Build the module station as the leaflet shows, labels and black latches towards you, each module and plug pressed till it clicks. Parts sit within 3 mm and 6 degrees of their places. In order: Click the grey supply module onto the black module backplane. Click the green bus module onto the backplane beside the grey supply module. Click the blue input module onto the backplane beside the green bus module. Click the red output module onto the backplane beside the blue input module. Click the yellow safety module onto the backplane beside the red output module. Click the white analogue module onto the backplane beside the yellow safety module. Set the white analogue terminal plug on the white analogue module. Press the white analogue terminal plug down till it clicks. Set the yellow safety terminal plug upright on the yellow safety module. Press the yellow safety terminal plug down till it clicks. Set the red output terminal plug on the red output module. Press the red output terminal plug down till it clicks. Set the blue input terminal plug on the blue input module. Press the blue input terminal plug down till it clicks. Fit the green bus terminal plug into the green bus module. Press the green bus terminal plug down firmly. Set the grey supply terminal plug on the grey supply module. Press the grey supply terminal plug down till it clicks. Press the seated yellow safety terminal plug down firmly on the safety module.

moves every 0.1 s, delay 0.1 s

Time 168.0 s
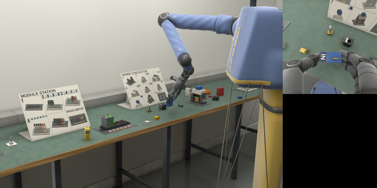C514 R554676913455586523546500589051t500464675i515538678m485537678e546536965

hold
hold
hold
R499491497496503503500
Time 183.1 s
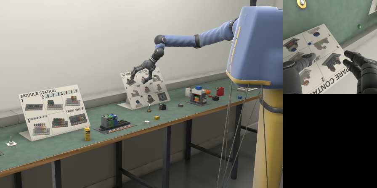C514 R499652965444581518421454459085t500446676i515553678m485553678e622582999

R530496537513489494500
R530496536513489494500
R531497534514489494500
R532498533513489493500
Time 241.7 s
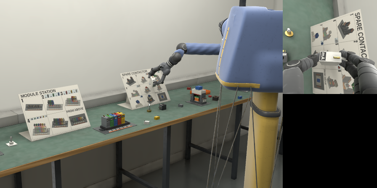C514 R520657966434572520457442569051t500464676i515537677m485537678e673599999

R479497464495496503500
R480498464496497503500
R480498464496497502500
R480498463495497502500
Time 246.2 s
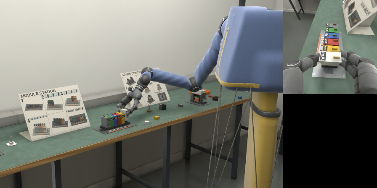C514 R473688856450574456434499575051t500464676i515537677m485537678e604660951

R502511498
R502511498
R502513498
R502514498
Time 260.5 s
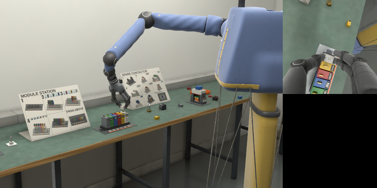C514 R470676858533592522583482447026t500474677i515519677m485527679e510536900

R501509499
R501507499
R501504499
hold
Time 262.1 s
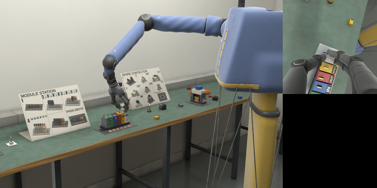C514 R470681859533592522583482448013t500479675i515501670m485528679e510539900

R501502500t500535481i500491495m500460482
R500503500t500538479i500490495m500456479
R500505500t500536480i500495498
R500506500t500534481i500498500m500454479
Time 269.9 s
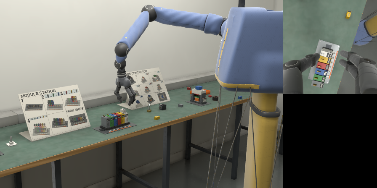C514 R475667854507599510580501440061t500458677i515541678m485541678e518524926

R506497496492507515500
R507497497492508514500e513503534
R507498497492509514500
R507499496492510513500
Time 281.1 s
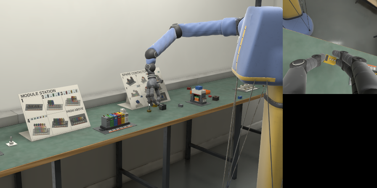C514 R524678884505590457437470429024t500476676i515516676m485527678e572561999

R493491492504511514500m500489497
R493491492504511514500t500506498
R491491492503512514500t500508498i500499500m500489497
R490492491502513513500t500509497i500498499m500488497
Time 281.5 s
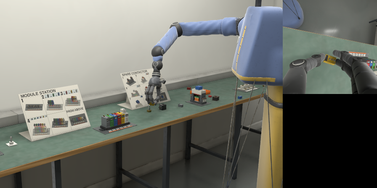C514 R520675882482591462433461437025t500475677i515518677m485527678e572560999

R488493489501513512500
R486493488499514511500t500509497i500498499m500487496e496505492
R484492487497515509500t500507498i500500501m500488497
R482492486496516508500t500508497i500499500m500488496
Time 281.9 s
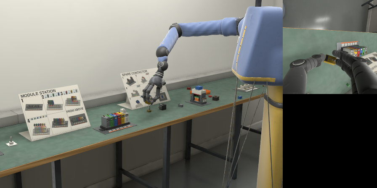C514 R513672877461586468428450453024t500476676i515516676m485527678e570562999

R481493486495516506500t500509497m500487496
R479494485493516504500t500508498m500489497
R478495484492516503500t500507498i500501500e495513489
R478495484491515501500e495511488
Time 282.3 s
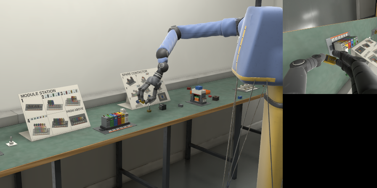C514 R503670872448580471422442477023t500476677i515516676m485527678e568567999

R477494485490514500500m500490497
R477496485489514499500t500506498i500501500
R477497485489514497500m500489497
R478497485489513496500e497513488
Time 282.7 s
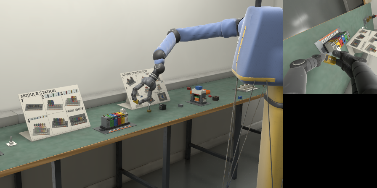C514 R492668865444577470418442504024t500475677i515517676m485527678e566573995

R478497485489513496500t500508498i500499500m500488497e497513488
R478497486489513496500t500509497m500487496e498514490
R479499486488512495500i500498499e498514488
R479499485488511494500
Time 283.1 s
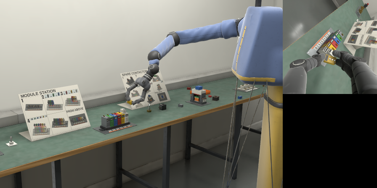C514 R480668859444576467418453532023t500476676i515516676m485527678e564578989

R478499486488511494500i500499500m500488497
R479500486488511494500t500508498e503527489
R480502486488511494500m500487496e506536488
R480504488488510494500m500488497e509540488
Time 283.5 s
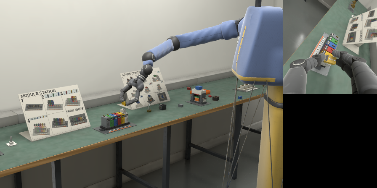C514 R470669853446576463421470553023t500476677i515515676m485527678e565589984

R485508491491508496500t500506498i500501500m500489497e511540490
R491510493494506499500t500505499i500503501m500490498e511535492
R497507496497503500500t500503499i500504501m500492498e508522496
Rt500502499i500504501m500493498
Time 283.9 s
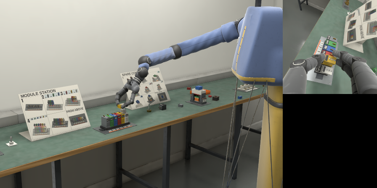C514 R466673851446574460424477560025t500475677i515517677m485527679e569602980

R502499499500500501500
hold
Rt500505498m500493498
Rt500507498i500499500m500491498
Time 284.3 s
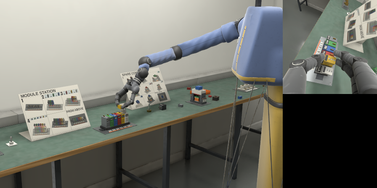C514 R467673851446574460424477561026t500474677i515520677m485527678e569603980

Rt500508498i500498500
Ri500497499m500490497
hold
Rt500506498i500499500m500490497
R500499499t500504499i500501501m500491498
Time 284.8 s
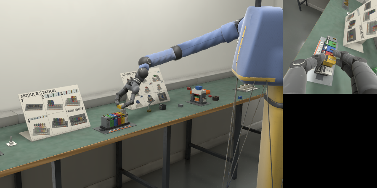C514 R467673851446574460424476560024t500475677i515517676m485527679e569603980

R498502501499499500500i500502501m500492498
R497505503499498499500t500504499
R498508503t500504499i500502500m500493498
R499509501500499500500t500503499m500494498
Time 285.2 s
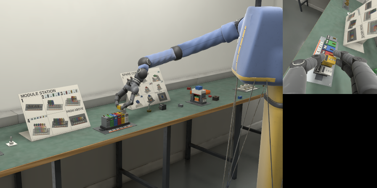C514 R465675852447574459423478559026t500475677i515519677m485527679e569604981

R501509499m500493498
R501508499
R501506499t500505498m500492498
R501504499t500506498i500499500
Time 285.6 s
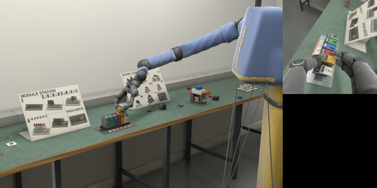C514 R465679852447574458422478559027t500474677i515520677m485527678e570606980

hold
Rt500507498i500498499m500491497
R501500499
hold
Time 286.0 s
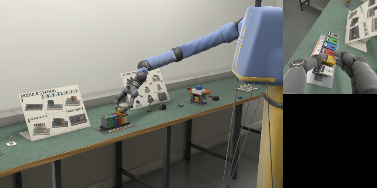C514 R465680852447574458422478559025t500475677i515518676m485527678e570606980

Rt500507498i500499500m500490498
Rt500509497i500497500m500488497
Rt500514495i500494498m500484495
R501500499t500525489i500486494m500475491
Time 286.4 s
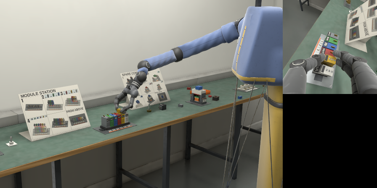C514 R465680852447574458422478559024t500476676i515516676m485527678e570606980

R502501499t500537480i500477489m500465485e499498500
Rt500540477i500478489m500460482
R501500500t500537479i500486493m500457480
R501500500t500533482i500495498m500453478
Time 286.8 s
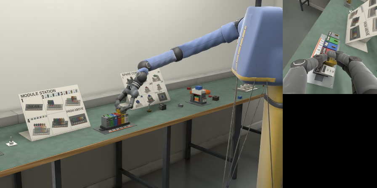C514 R466680851447574458422478559008t500483673i515495666m485531679e570606980

R501501500
R501504499t500532483i500497499
R502506499
R503509499500500500500
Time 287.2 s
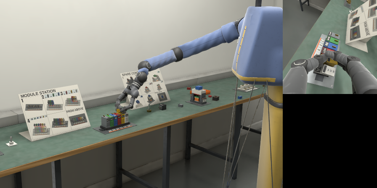C514 R466681851447574458422478559008t500483673i515495667m485532679e570606980

R503511499m500450477
R502510499t500534480m500455482
hold
R502506500
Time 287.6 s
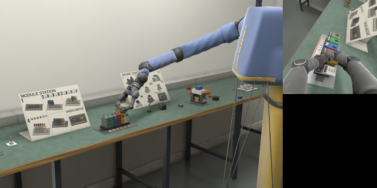C514 R466681851446573458423477559007t500485673i515495667m485533679e571607980

R501503500t500525486i500497499m500464488
R501503500t500509496i500499499m500487497
R501502500t500499500i500501500m500500501
Rt500498500i500502500m500501500
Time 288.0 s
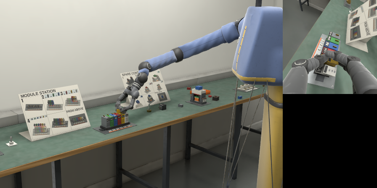C514 R467681851447574458423477559009t500484673i515495667m485535680e571607980

Rt500497500i500504501m500502500
Rt500496500i500505501m500503499
Rt500483502i500532509m500509498
Rt500478503i500548511m500513498
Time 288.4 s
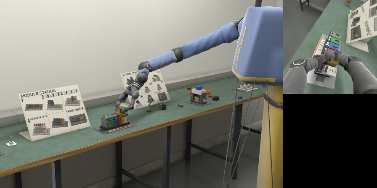C514 R467682851447574458422478559015t500480673i515496665m485538680e571607980

Ri500557511m500508499
Rt500490501i500556507
Rt500496501i500519503m500497500
Ri500494501m500494500
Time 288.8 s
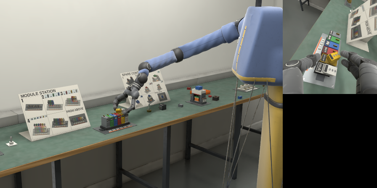C514 R466683852447574458422478559071t500459676i515557677m485547678e571607980

Ri500484501m500493500
Ri500488500
hold
hold
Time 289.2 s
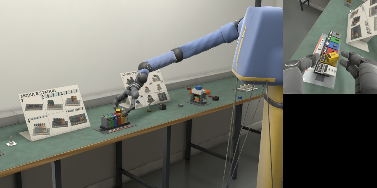C514 R467682851447574458422478559061t500458677i515542678m485541678e571607980

hold
hold
hold
R501497499
R501496499
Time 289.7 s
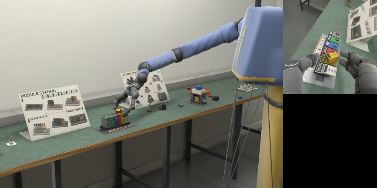C514 R466682851447574458422478559060t500458677i515541678m485541678e571607980

R501492499
R501487500
R498481503e496489503
R496479505e495487503
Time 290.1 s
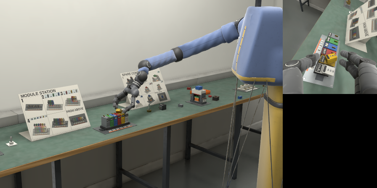C514 R465676852447574458422478559060t500458677i515541678m485541678e570604981

R497486503
R500495500
hold
hold
R500498497503497498500t500503500i500498500m500498500
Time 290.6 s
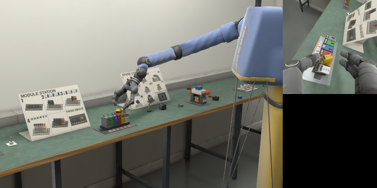C514 R465674853447574458422478559060t500458677i515541678m485541678e569602982

R499498495507494497500t500510498i500493499m500492499
R498498493510492496500t500504499i500497499m500496499
R498499493511490494500t500498500i500499500m500500499
R498498493511489493500t500495501m500503500
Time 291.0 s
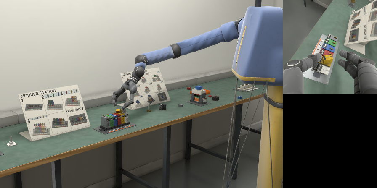C514 R464674851455580461416476549050t500464676i515537677m485536678e563595973

R498497494511489493500
R499497494511488493500
R499497493511488493500e482473459
R498498493510488492500e483473455
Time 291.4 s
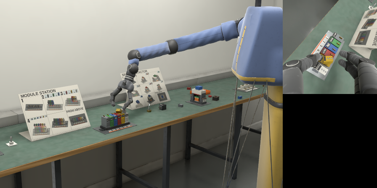C514 R463674849472591469406480526056t500460677i515538678m485538678e556585959

R497497493509488492500
R498498493509488492500
R499498494508489493500
R500501496506492495500
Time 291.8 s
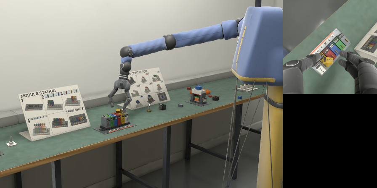C514 R462674847487596475401489509056t500460677i515538678m485538678e550575940

R501506500504495496500
R502508504502497498500
R503509505
R504510506
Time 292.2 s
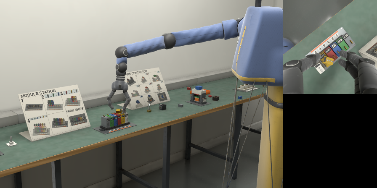C514 R463677848493598479400493501056t500460677i515538678m485538678e550575935

R503509504
R502505502
hold
R502499499
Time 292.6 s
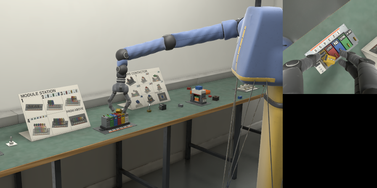C514 R463680849493598479400493501056t500460677i515538678m485538678e551577936

Rt500504500i500496500m500496500
Rt500512500i500488500m500489500
Rt500512500m500489500
Rt500512500i500488500m500489500
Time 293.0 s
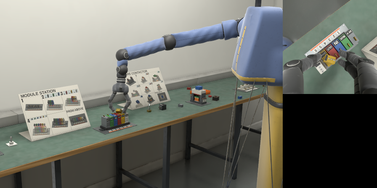C514 R463680849493598479400493501038t500469677i515529678m485530678e551577937

Rt500505499i500497500m500497500
Rt500518494i500486496m500487497
Rt500532484i500476490m500475490
Rt500538480i500471487m500467486
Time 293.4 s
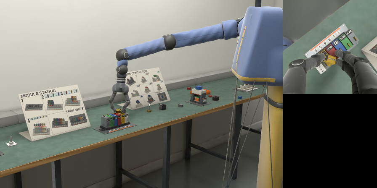C514 R463680849493598479400493501025t500477675i515519676m485528678e551577937

Rt500530484i500483492m500466486
Rt500523489i500495499m500465488
Rt500518493i500504504m500467490
Rt500514495i500507505m500470491
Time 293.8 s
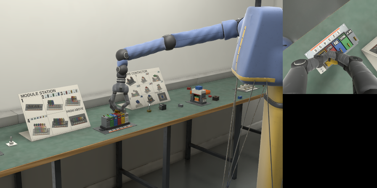C514 R463680849493598479400493501010t500484673i515499668m485533679e551577937

Rt500510496i500510505m500473492
R501498499t500505498i500510504m500477493
R500493496t500501500i500511504m500482496
R500488493500501501500t500500501i500509503m500485496
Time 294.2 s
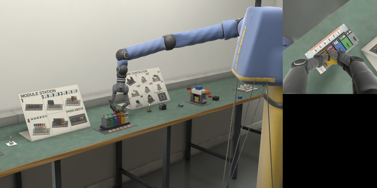C514 R463679849493598479400493501019t500479675i515511674m485530679e550577936

R501489495498505503500t500503499m500484495
R502493499496508505500t500506498m500486496
R503495503494510506500t500508497i500500501
R504496503492511507500t500513496i500497499m500485496
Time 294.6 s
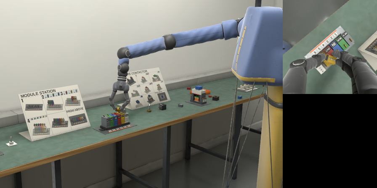C514 R463676848486596476401488510024t500475677i515516676m485527678e552579946

R504496503492512508500t500515495i500495498m500483495e510516538
R504496502491513508500t500513495m500483495
R504495501490512508500t500511496i500499500m500485496
R504497502490511507500t500508497i500502501m500486496
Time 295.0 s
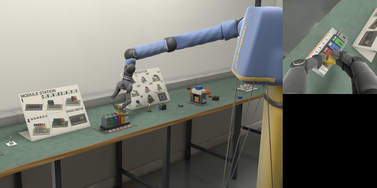C514 R464675850468589468408479533021t500477676i515512674m485528678e557587963

R503496503490511507500t500507498i500503502m500487497
R504496503489511507500t500506499i500503502m500488497
R504497503489511506500t500506499i500503501
R504497503489510506500t500505498m500489497
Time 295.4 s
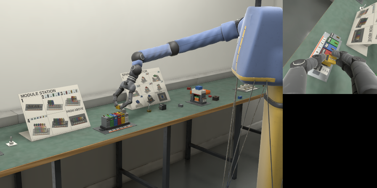C514 R465673851455581463416476549023t500476677i515515676m485528678e564597975

R503497501491507505500t500504499i500503501m500491498
R503498501493505504500t500503499i500504501m500492498e511512514
Rt500503499m500493498
R501500500499501501500
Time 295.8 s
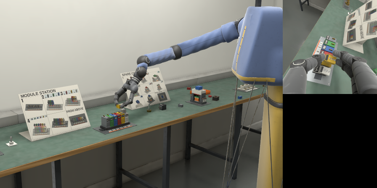C514 R465672852446574459423478560026t500475677i515518677m485527678e569602981

hold
Rt500507498i500499500m500491498
Rt500510497i500496499m500489497
hold
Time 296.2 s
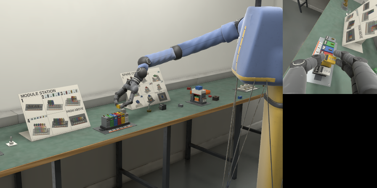C514 R465672852446573459424478561026t500475677i515519677m485527678e569602982

Rt500508497i500498499m500490497
Rt500506498i500501500m500491498
Rt500504499i500502501m500492498
hold
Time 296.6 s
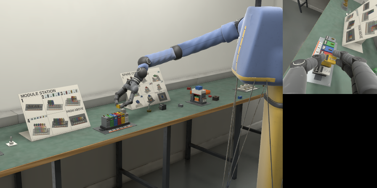C514 R465672852446573459424478561024t500476677i515517676m485528678e569602982

R501502500499499499500
R501505501499498498500t500504499i500502500m500492498
R501508502500498498500t500503499m500493498
R501509500t500502499i500502500m500494498
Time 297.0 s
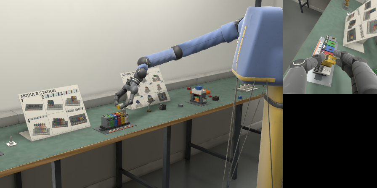C514 R465674853448574457422480559026t500475677i515519677m485528679e570603982

R501509499t500503498m500493498
R501508498t500506498i500499500m500491498
R501507499t500510497i500496499m500489497
R501505499t500515495i500492497m500485496
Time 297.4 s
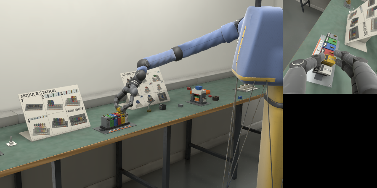C514 R465679853449574457422480559026t500475677i515520677m485527678e570605981

Rt500517494i500491497m500483495
Rt500514495i500495498m500484495
Rt500510497i500500501m500486496
Rt500507498i500504502m500488497
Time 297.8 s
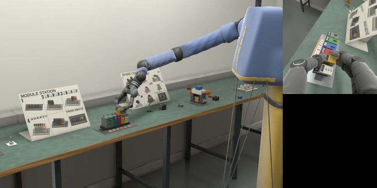C514 R465680853449574457422480559020t500477676i515512675m485528679e571606981

Rt500505499i500505502m500489497
Rt500503499i500505501m500491497
Rt500502499i500505501m500492498
Rt500502499i500504501m500493498
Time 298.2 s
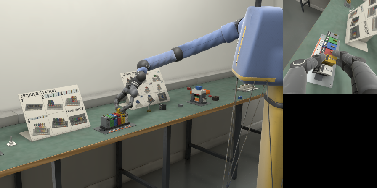C514 R465680853449574457422480559025t500476677i515518677m485527678e571606981

R502499498t500504499i500501501m500491498
Rt500508498i500497499m500488497
R502500498t500513496i500493498m500484496
R502501498m500484495
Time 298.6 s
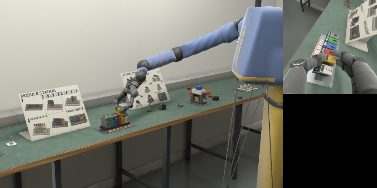C514 R465680853449574457422480559023t500477676i515516676m485528678e571606981

Rt500510497i500497499m500486496
Rt500506498i500502500m500488497
Rt500504499i500504501m500489497
Rt500502500i500505502m500491498
